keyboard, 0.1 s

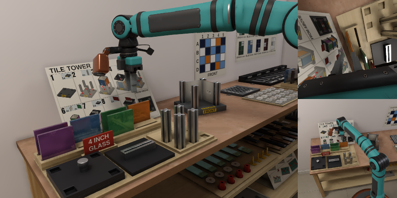R -77 203 890, 0 100 1, 54 0 -84, 26. Base. Camera 371, -1 27 96, 100 5 0

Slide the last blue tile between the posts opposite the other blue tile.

> a21 f2 s19 q1
